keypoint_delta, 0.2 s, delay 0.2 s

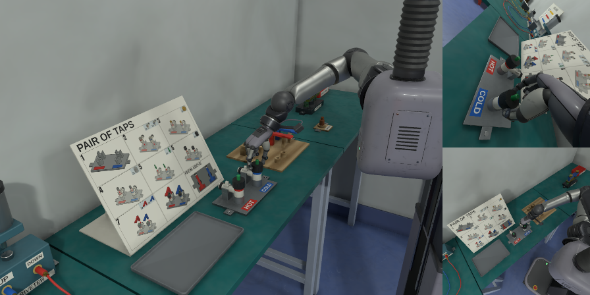R 95 558 1037, -2 100 -1, -86 -2 -51, 24, tips 9 14 104, 15 64 106, 6 38 53, -8 36 47. Base. Camera 639, -1 43 90, 100 3 0

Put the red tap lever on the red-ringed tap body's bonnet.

R500500500505500502495500496t503496500i499505500m499499508r500498508 B500500500
